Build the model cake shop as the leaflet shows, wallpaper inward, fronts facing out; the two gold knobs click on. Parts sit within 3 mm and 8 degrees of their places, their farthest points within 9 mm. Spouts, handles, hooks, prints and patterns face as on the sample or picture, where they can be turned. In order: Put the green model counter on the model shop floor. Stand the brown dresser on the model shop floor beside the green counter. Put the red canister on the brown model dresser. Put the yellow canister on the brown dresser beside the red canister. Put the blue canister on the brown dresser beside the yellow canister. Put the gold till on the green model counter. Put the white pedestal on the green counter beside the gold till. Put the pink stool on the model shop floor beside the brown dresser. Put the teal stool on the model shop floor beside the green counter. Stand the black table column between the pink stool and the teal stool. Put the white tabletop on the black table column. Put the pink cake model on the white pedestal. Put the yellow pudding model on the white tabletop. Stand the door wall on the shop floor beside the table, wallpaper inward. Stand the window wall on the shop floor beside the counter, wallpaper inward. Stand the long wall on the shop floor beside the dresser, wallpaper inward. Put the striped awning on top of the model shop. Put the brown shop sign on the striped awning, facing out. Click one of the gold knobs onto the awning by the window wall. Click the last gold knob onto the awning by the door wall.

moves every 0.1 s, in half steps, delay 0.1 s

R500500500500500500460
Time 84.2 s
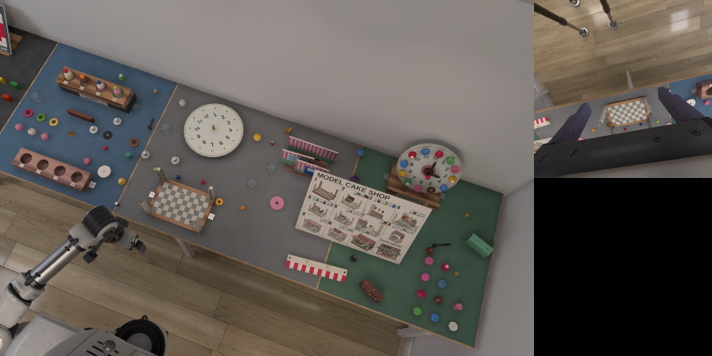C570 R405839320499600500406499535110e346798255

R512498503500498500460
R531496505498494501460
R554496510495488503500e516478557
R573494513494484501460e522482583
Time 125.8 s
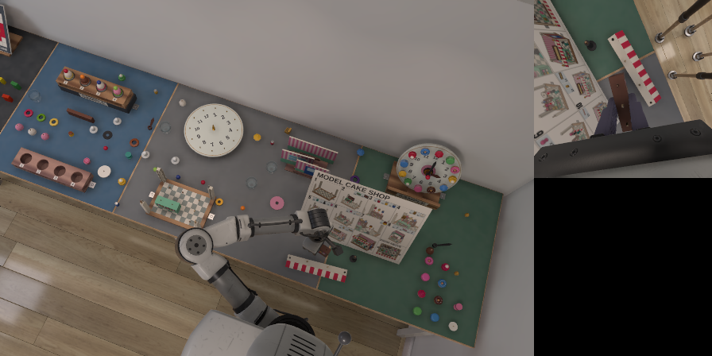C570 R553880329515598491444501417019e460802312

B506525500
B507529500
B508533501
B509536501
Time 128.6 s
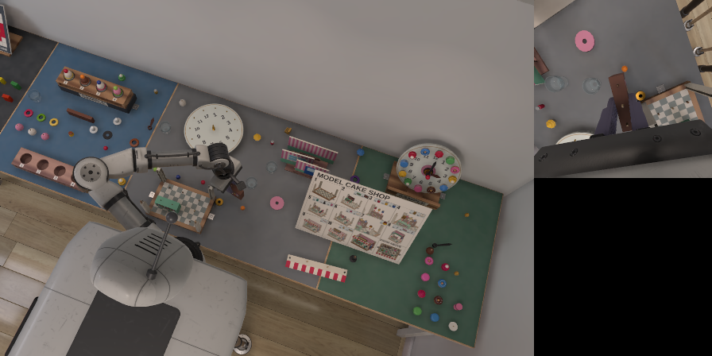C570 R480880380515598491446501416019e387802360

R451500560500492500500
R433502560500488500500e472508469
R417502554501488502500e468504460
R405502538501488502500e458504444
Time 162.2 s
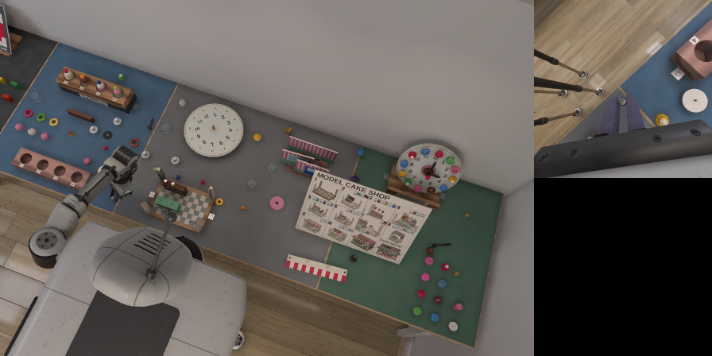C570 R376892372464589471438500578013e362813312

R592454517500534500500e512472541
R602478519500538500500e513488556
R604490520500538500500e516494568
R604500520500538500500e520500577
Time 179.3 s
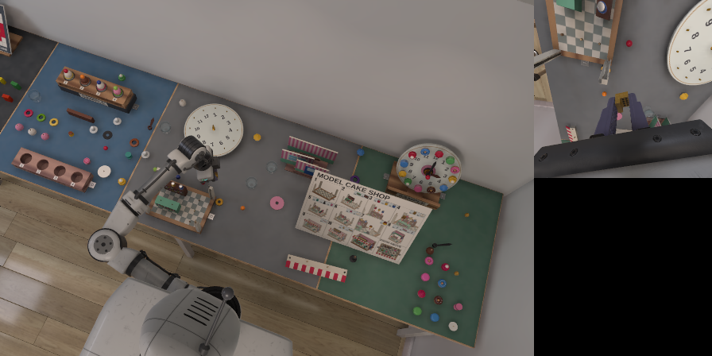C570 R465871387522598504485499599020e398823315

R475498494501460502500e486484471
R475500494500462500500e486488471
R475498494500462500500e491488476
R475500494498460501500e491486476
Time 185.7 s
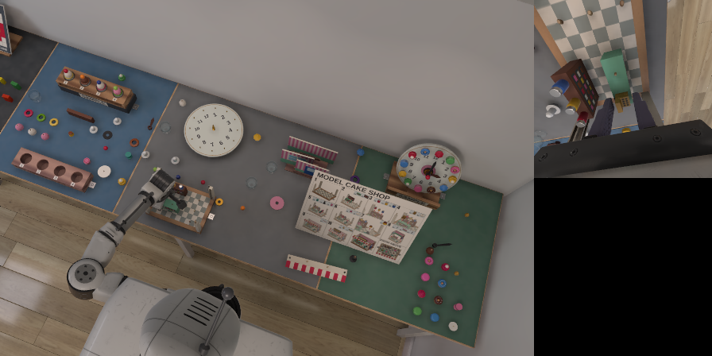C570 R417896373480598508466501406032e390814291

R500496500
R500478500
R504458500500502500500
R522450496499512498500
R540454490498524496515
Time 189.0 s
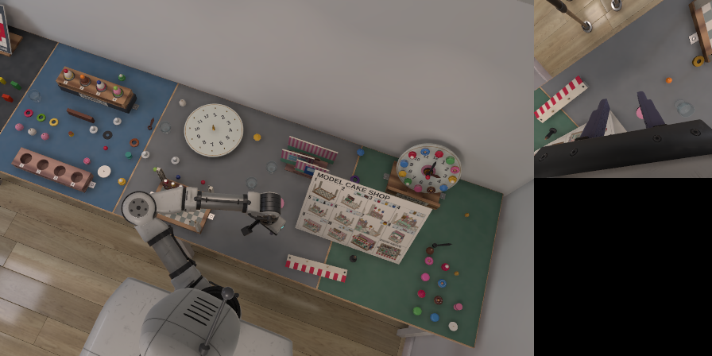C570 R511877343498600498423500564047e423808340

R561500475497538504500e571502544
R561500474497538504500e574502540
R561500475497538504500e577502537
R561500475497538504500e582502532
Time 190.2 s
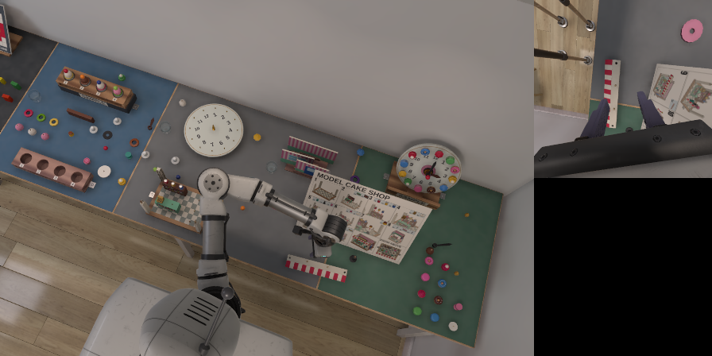C570 R549877328486599499498500600047e473810358

R561502474500540504500
R561502474502538504500
R559502475502538504500e577498486
R559502475503538505500
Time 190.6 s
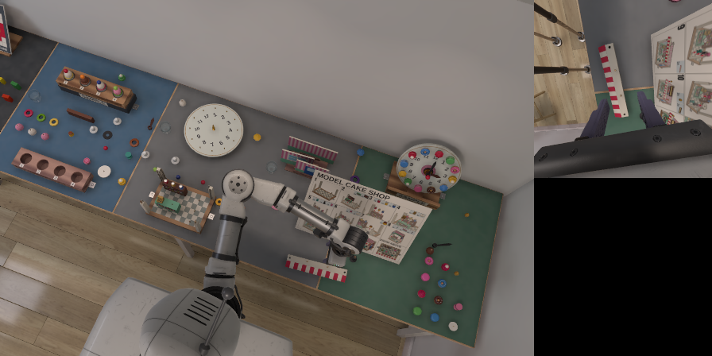C570 R562877323483599504526500597047e490811357

R559502475504538505500
R558502473504540503500
R558502473502540504500
R561504474502538504500e567502473
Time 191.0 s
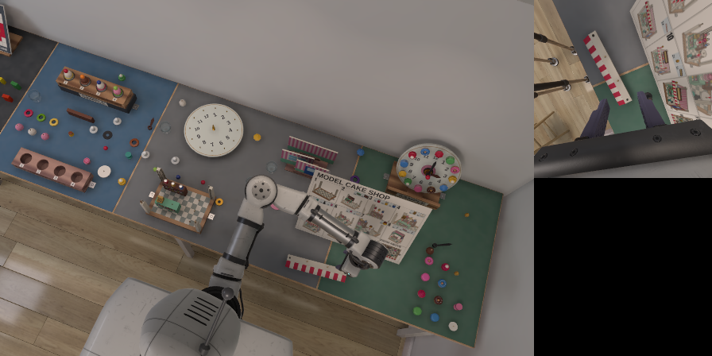C570 R574878317482598511552500585047e506811353

R561504474504538503500
R558504473504538503500
R558504473504538503500
R560504472505540502500e556502465
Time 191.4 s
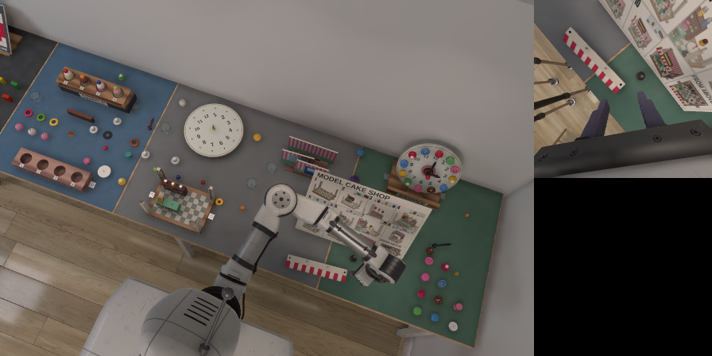C570 R586878312483597518574501567047e520812347

R560504472505540502500e553496462
R554504474504536500500
R533502485502520499500
R511500495500506500500
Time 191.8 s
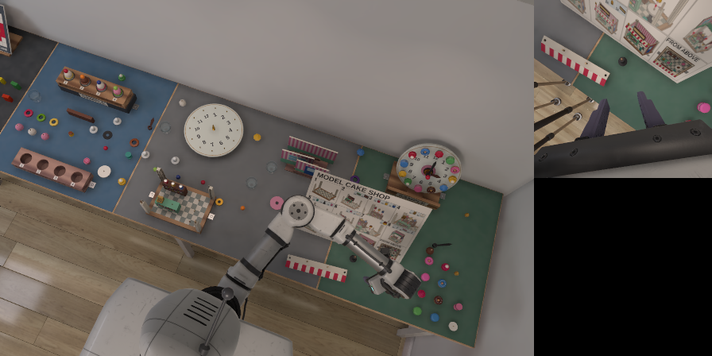C570 R599879306487596525590500544047e531813339

hold
hold
R525504488502516499500
R549506477504532500500
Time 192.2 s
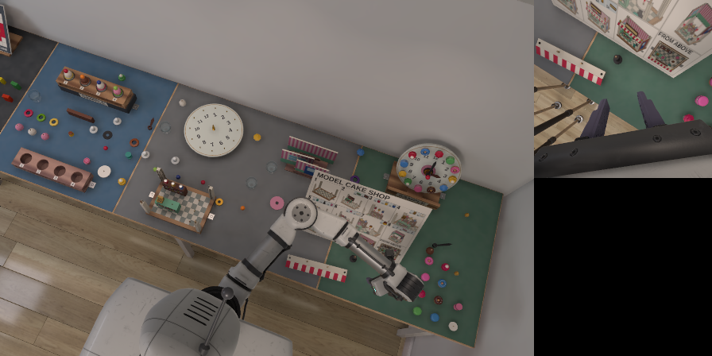C570 R600879305488596526591500542047e532813338

R561506469505540502500
R559504470505540502500e542500458
R559506470504538500500e537500461
R559506470506538499500e538502458
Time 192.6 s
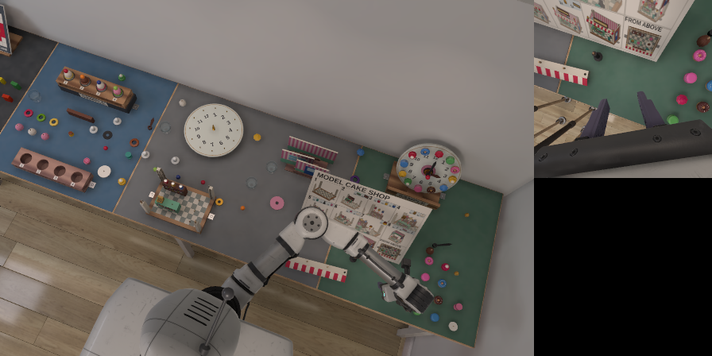C570 R611881300494595531598500517047e541815331

R560508467504540500500e534504460
R560508467504540500500
R560508467505538497500
R560508467505538497500
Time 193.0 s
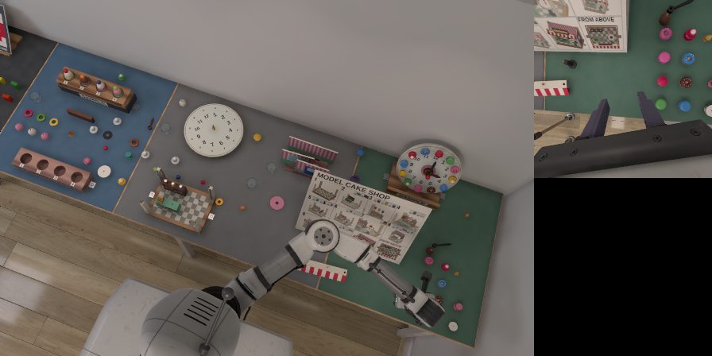C570 R624882293503594534599501489047e548815322

R560510467505540497500
R557510466504540498500
R559512466503540496500e521508466
R559512466505538496500e521506464
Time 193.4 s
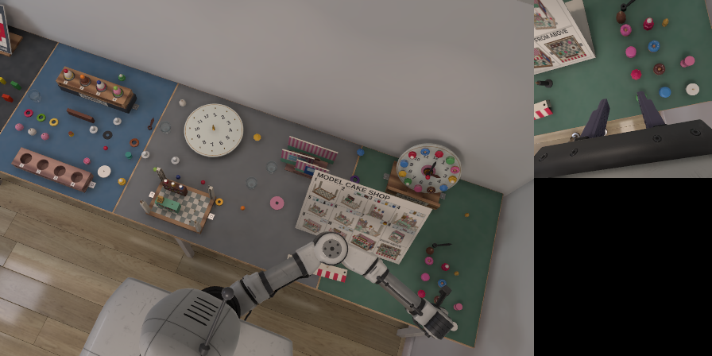C570 R636884286514593535592501462047e554819314

R558512464505538496500
R558514464505540496500
R558518464503540496500
R558518464503538496500
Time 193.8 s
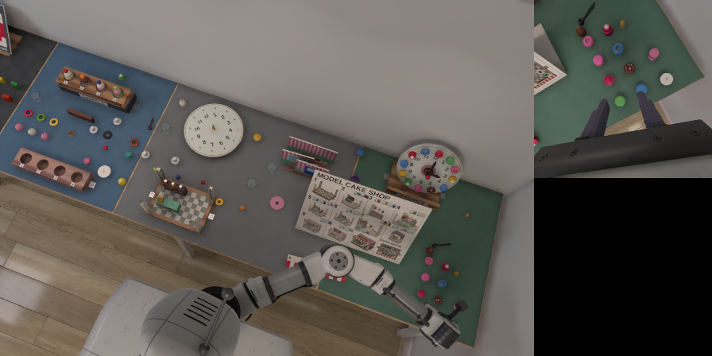C570 R648887279526591532578500437047e558821307

R557522462505538496500
R556524460504538494500e517522461
R549532464502536495500e511522468
R544534471502530495500e509526472
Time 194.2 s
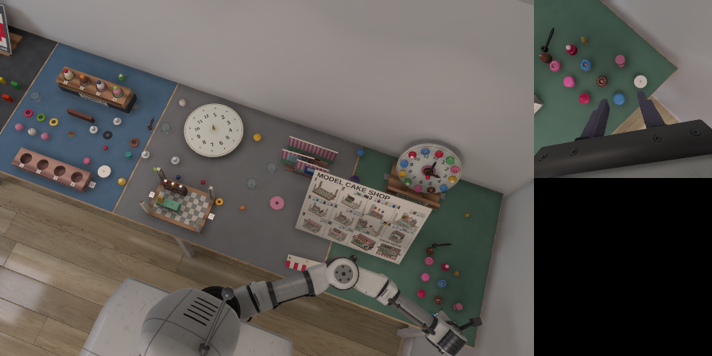C570 R661892271536590526558500418047e562826299

R530536479501522497500e509526476
R518532487499512498500
R509520496499506498500
hold
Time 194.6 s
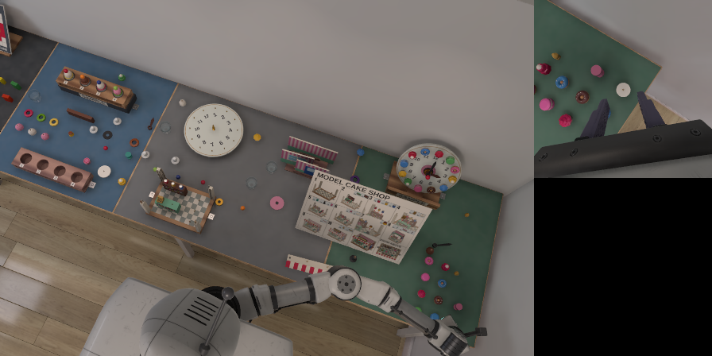C570 R667899266542589520543500410047e563831293

hold
hold
R504516505
R511534510
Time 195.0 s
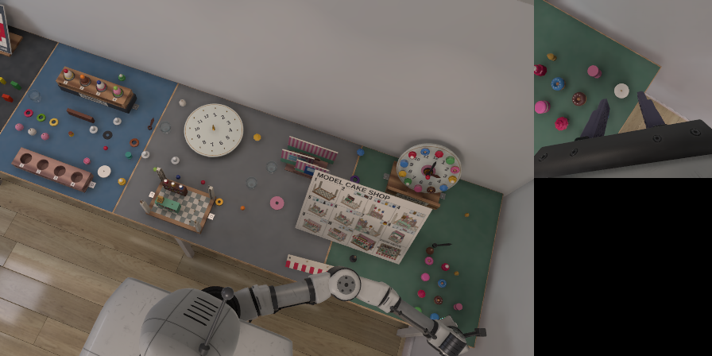C570 R668900266543588519542499409047e563832293

R515542513
R516538510
R512528506
R508518503
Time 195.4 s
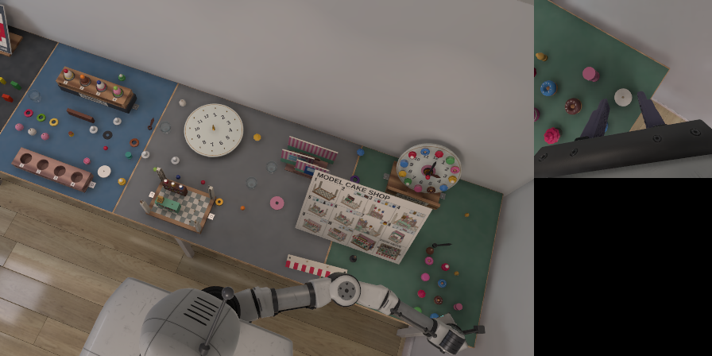C570 R671908268542589519543499410047e564838290

R504508505
hold
hold
R499500498500500500475
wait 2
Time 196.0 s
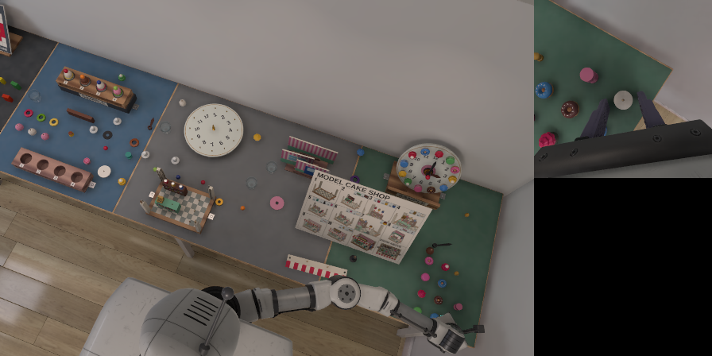C570 R672910269542588519543499410047e564840288

hold
hold
hold
hold
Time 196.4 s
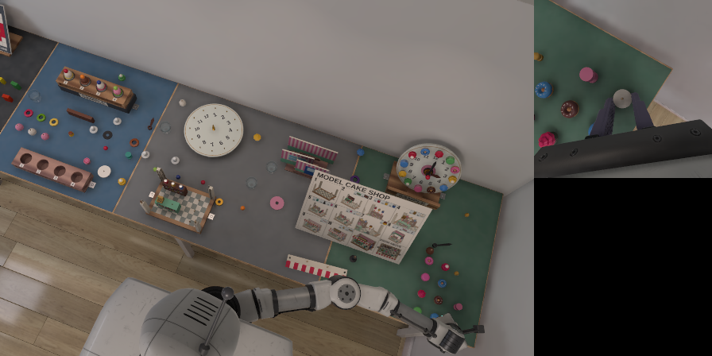C570 R672910269542588519543499410028e564840288

R500500500500500500493
R500500500500500500504
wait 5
R500478500
R497456504500498500500
R483436515500490500500e496456533
R466430527500480500500
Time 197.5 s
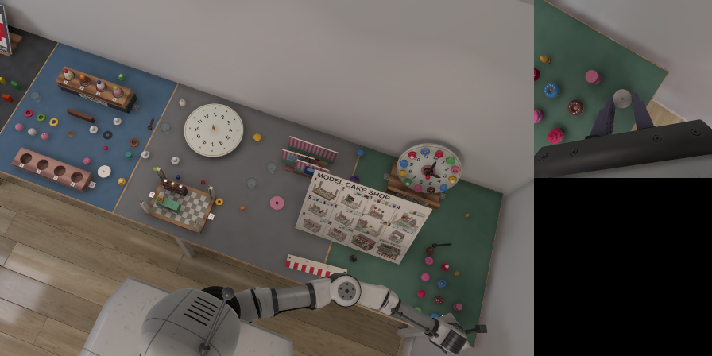C570 R671904269542588520544499410028e564837289

R451434536500470500500
R443442543501462502500
R437454545501460502500e478454548
R435462546499460503500e477460546
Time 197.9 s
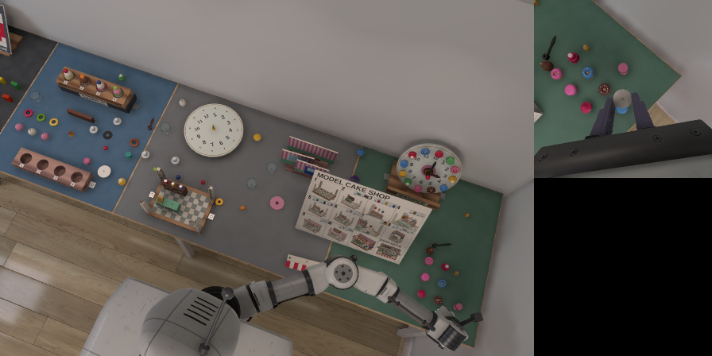C570 R661891277537588529562499422028e561827300

R435468546498460501500e477464544
R435472544500458500500e477470540
R435476544501458502500e479474534
R434478542501460502500e477478535
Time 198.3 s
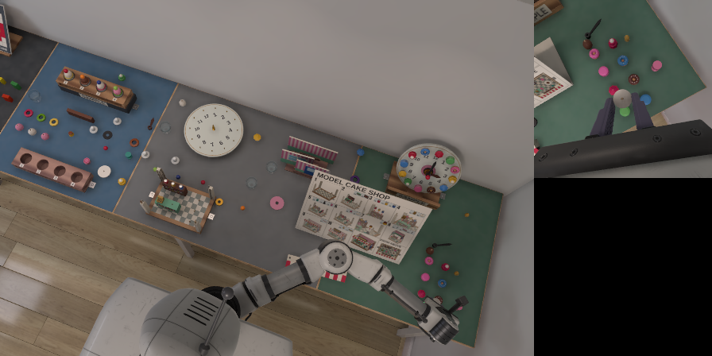C570 R647884286528588538582499443028e556819310

R434480542501460502500e476478533
R434482542500460500500e476480533
R433482541498458501500e474482534
R431484541499458503500e472486535
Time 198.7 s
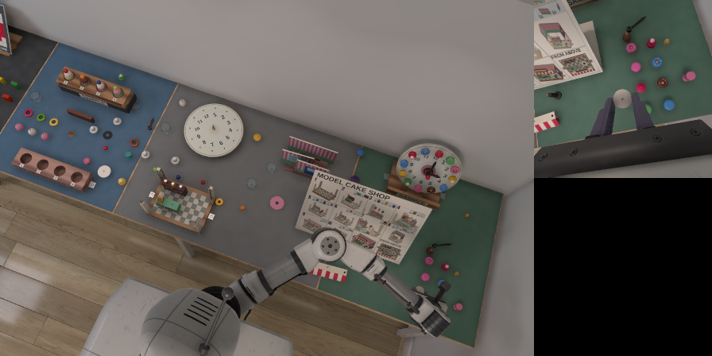C570 R633880295516588544595499468028e551814317

R430486540499460503500e473484532
R430486540501460502500
R432486539500460500500
R431488537500460500500
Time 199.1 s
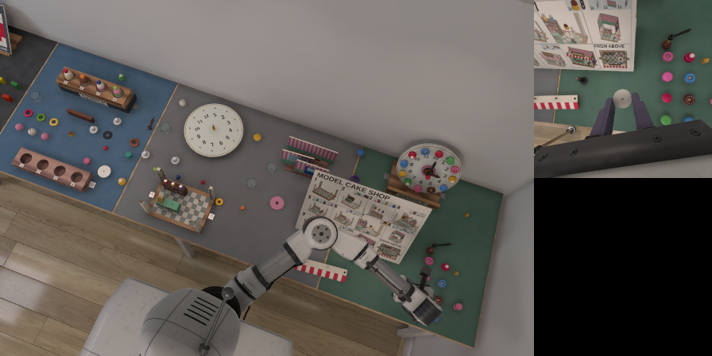C570 R618876303502588547600500497028e545811324

R431490537500460500500e465488534
R430490535501460502500e464486532
R430490535499460503500e463490533
R430490535498460501500e461492534
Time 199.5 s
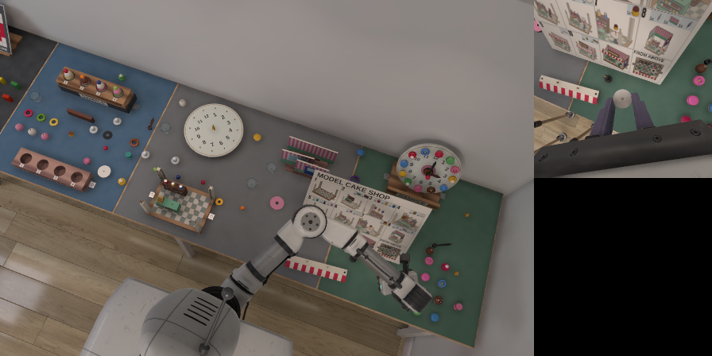C570 R604874311488588545597500526028e538809332

R430492535500460500500e456490534
R429492533501460502500
R430494531501462502500
R430494531498462501500
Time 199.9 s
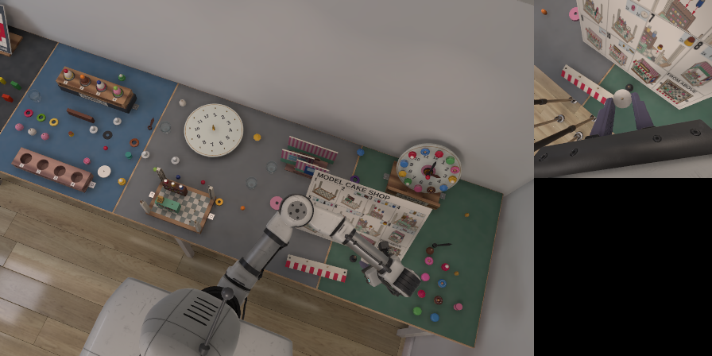C570 R589872318476588540585500552028e529807339

R430494531498460501500e448492531
R430494531500460500500e447488527
R431494528501460502500e444488526
R431496528501460502500
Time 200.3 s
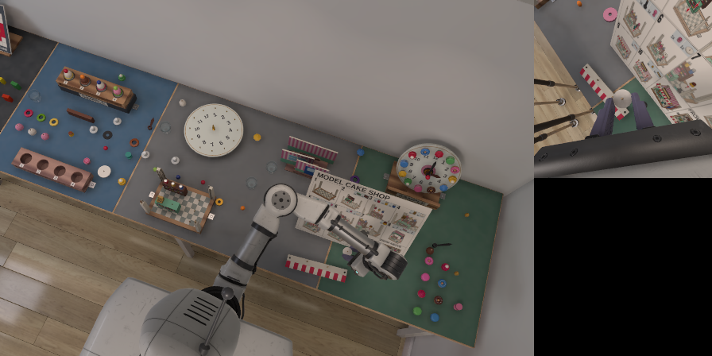C570 R574871324466589531567500574028e518806346

R431496528500460500500
R431496526498460501500
R431496526498460501500e432492521
R431498526501462502500e431490517
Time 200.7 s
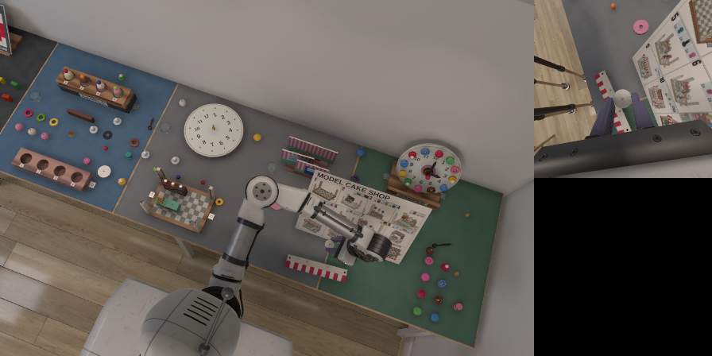C570 R560870330458589520543500590028e505805352

R431498526501462502500e427488514
R432498525500460500500
R432496525500460500500
R431498523500460500500
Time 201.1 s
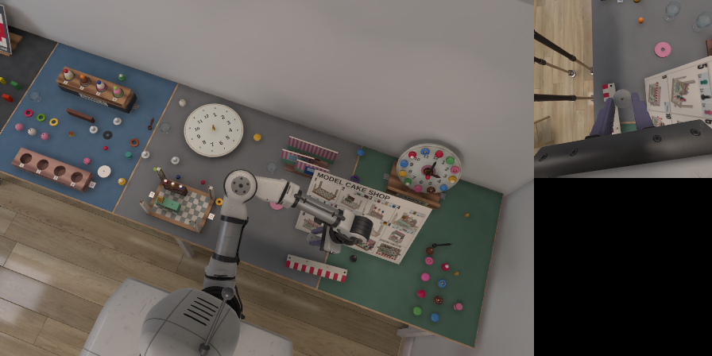C570 R545870335454589507516500599028e490803355

R431498523498462501500
R433500523500462500500e421492497
R432500521500460500500e421488493
R432500521501460502500e422492490
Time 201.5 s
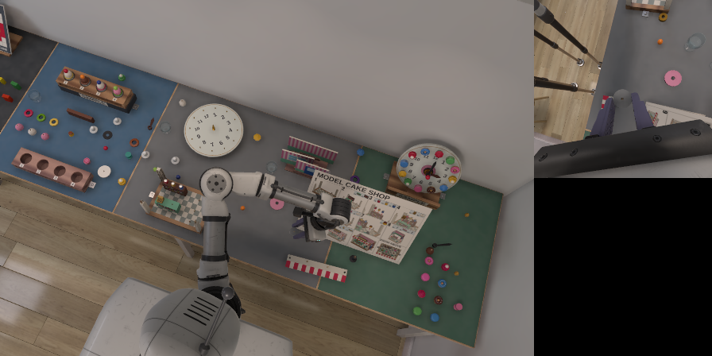C570 R531870339454589494487500599028e473802356

R431500523498460501500e421494487
R433502523500462500500
R432502521500460500500
R432502521501460502500
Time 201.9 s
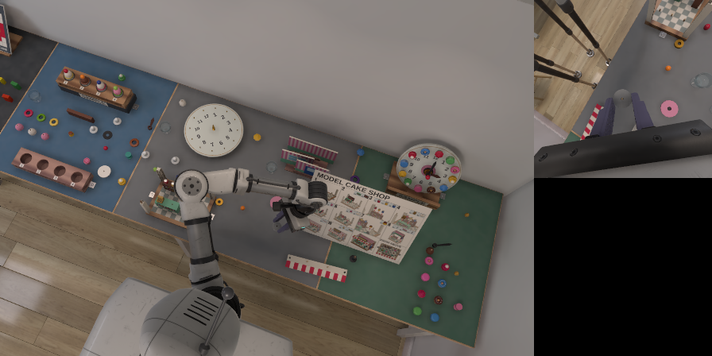C570 R517870344458589481460500592028e456800353

R432502521498462501500
R434502520500462500500e430496469
R434504520500460500500e430494464
R434504520500460500500e434494463
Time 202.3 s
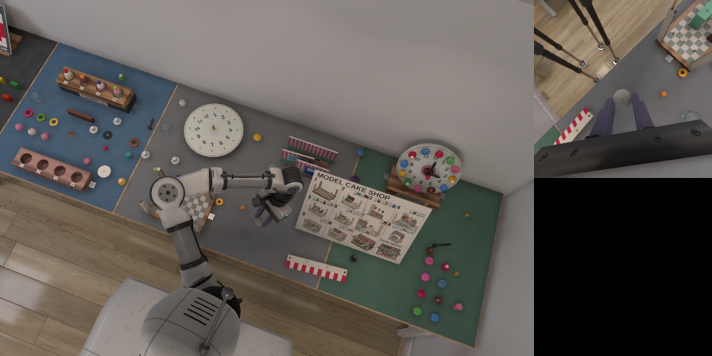C570 R503870348465589470435500576028e440801347

R434504520500462500500
R434504520501462502500
R432506519501462502500
R432506519500460500500
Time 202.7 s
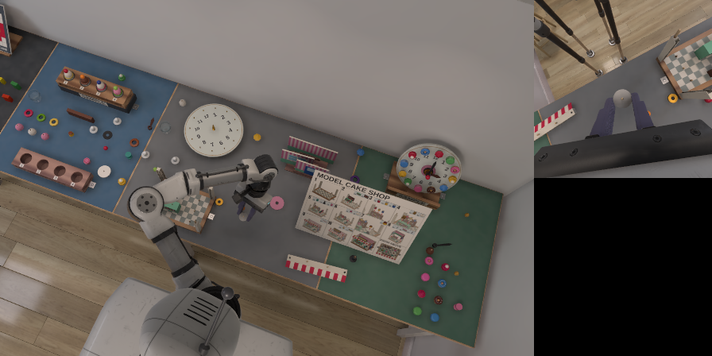C570 R489871352475588461416500555028e427800339

R433508518500460500500e450500455
R433508518500462500500e455498455
R434508520500462500500e457500456
R438508518500464500500e462504461
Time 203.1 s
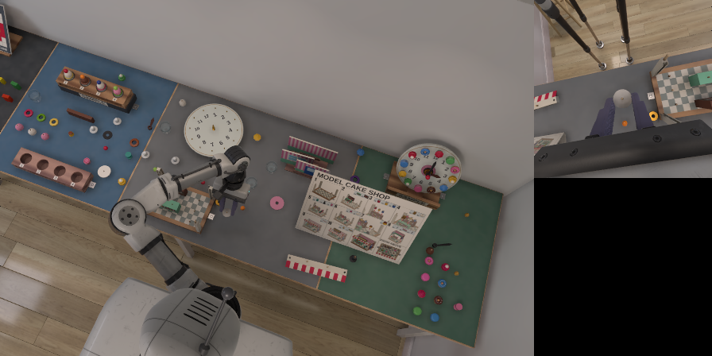C570 R475873356487588455404501529028e415801330

R460506510501476502500
R486502504
hold
hold
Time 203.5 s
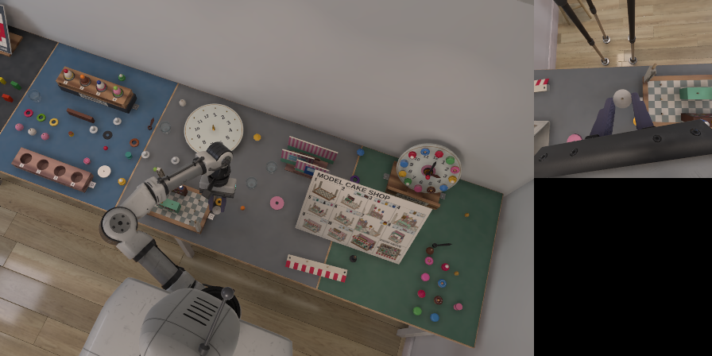C570 R469874358493589454401500515028e410801324

R472504507499484498500
R445508515499468498500
R430512520500460500500e468508460
R432514519500460500500e473504462
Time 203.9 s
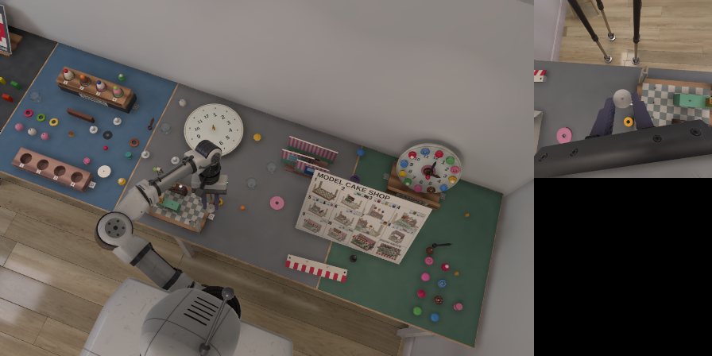C570 R462875360501588453400501500028e407802321

R432516519500460500500
R432518519500462500500
R432520519501462502500
R432522519501462502500e480512472
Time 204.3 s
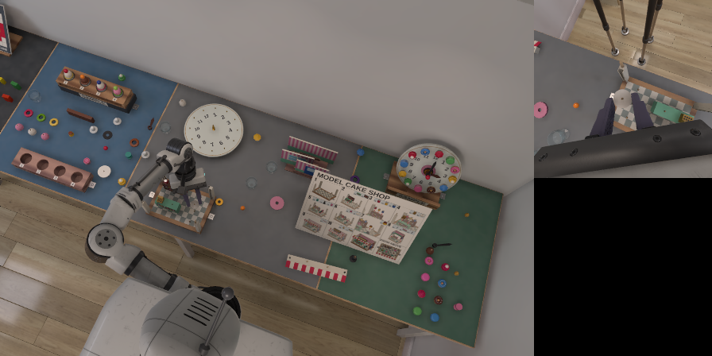C570 R447878364514588455404501472028e401805313

R429526518500460500500e481514474
R431530517500460500500e482520475
R437536516500464500500e484524481
R447542514500470500500
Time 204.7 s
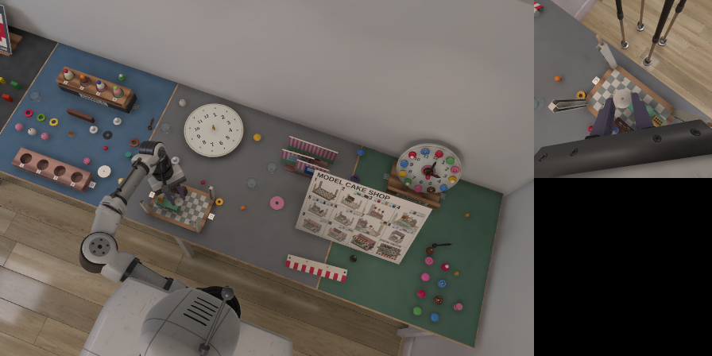C570 R433884368526588461416501446028e397808308

R464542508501480502500
R480536505501490502500
R492522502
R498508501500498500500
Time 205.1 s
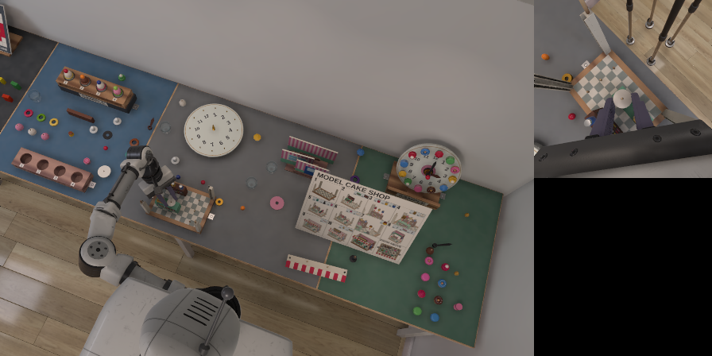C570 R427892369531588464424500435028e395813306

hold
hold
hold
R500504500
R500508500
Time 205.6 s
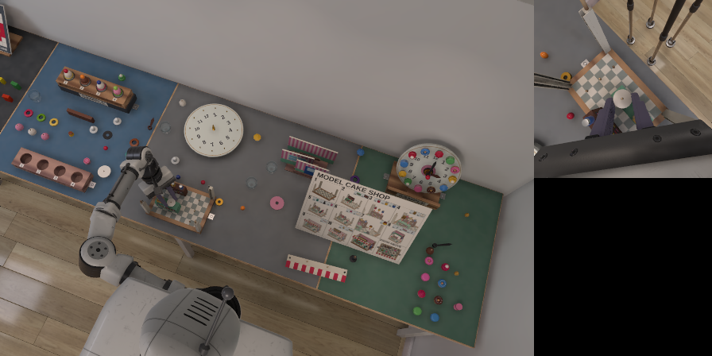C570 R426892369531588464424500435028e395814306

R500510500
R501510502
R500510500
R500510500
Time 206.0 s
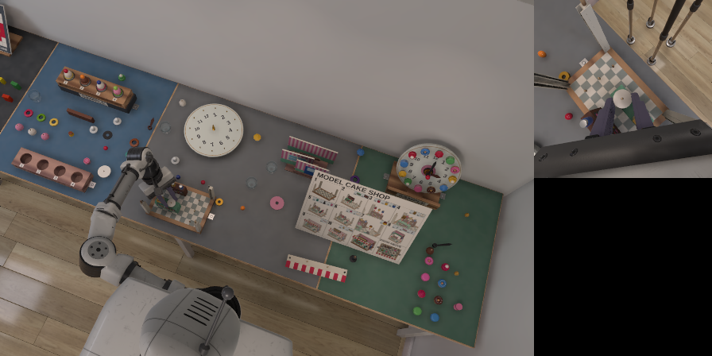C570 R426894369531588464424500435028e395815306

R500508500
R500510500
R500512500
R500512500
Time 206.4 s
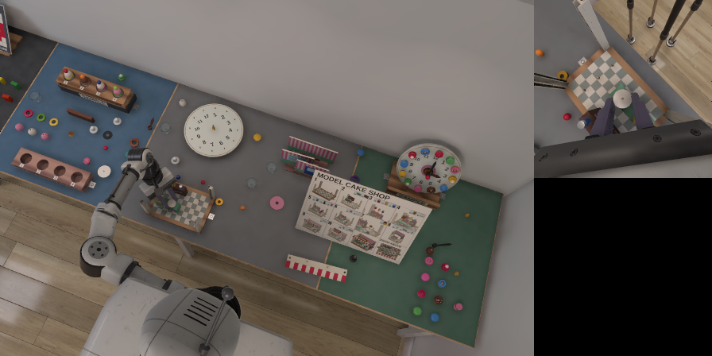C570 R426896369531588464424501435028e395816306

R500516500
R500502500
hold
hold
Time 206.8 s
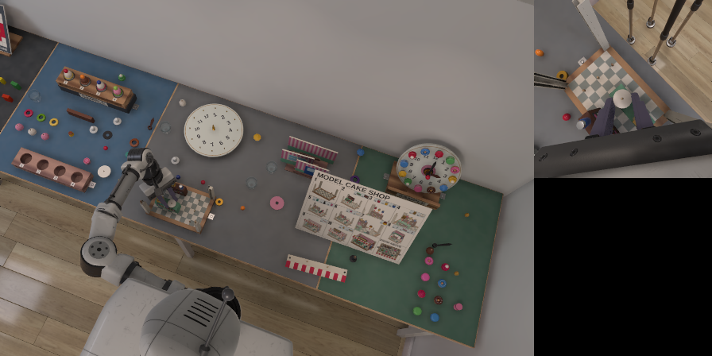C570 R426896369531588464424501435028e395817307

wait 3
R500502500500500500512
hold
R500502500501500502500
hold
hold
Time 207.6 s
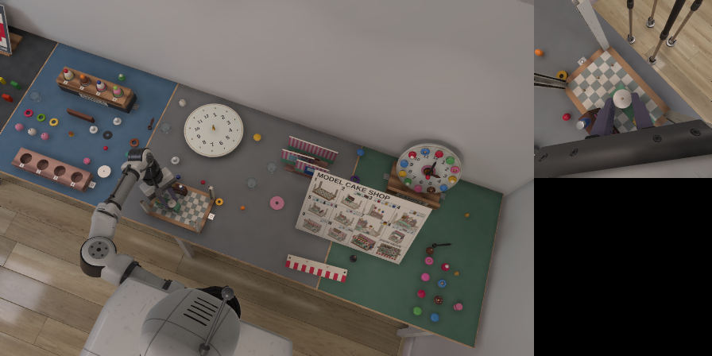C570 R426896369531588464424500435032e395817306

hold
R500498500
R500484500
R502464499
R513444494
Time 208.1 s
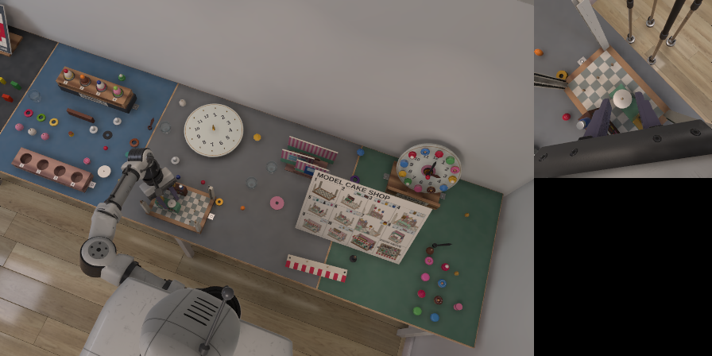C570 R427895369531588465424500435040e395816306

R530434488e504456485
R553434477503502501500e506450484
R576440469503504501500e504460480
R590452462503504501500e498484481
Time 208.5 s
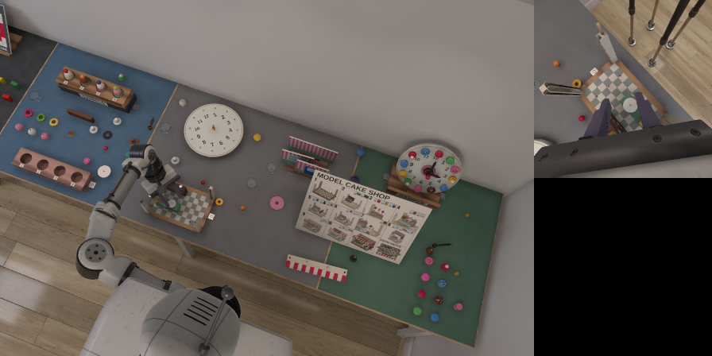C570 R432883367530589465424500435040e395808303

R596462459503502501500e498492487
R599472458501502502500e501494497
R601478457501504502500e499508507
R604482458504504503500e503508516
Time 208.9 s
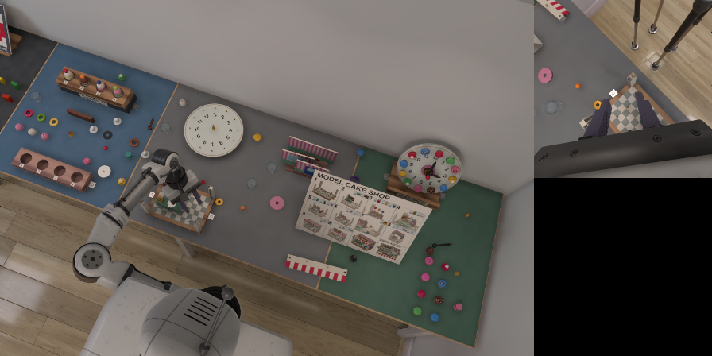C570 R452874358527590466422500437040e395804300

R602486458504504503500e510494522
R601490457503504501500e518484529
R603494456503504501500e517506541
R603498456503504501500e519516551
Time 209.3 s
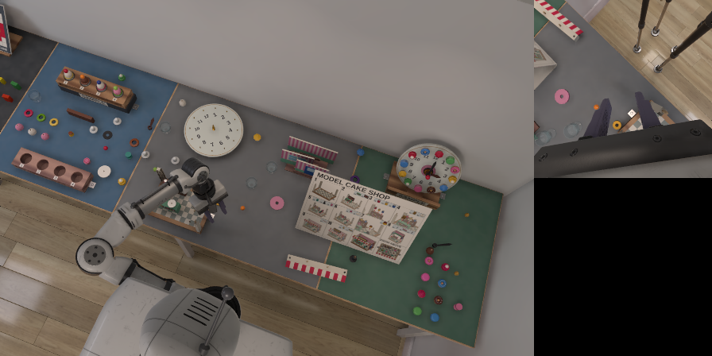C570 R473871349524592468420500440040e397804305

R604500458503504501500
R604502458503502501500
R603506456503502501500
R601510457504504503500e556504577
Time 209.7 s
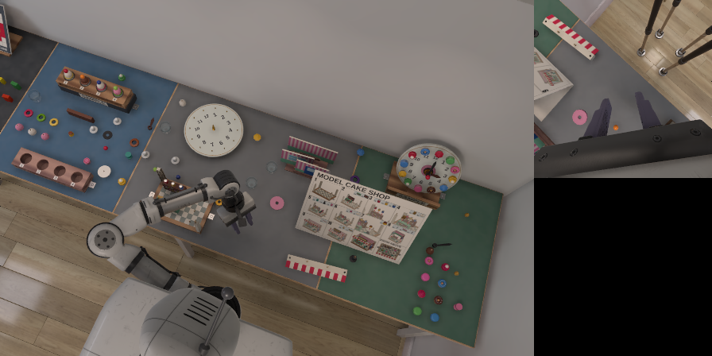C570 R495871340522593469419500442040e403804317

R601514457504504503500e563514583
R602520459503504501500e576506581
R599526458503504501500
R589534463503504501500
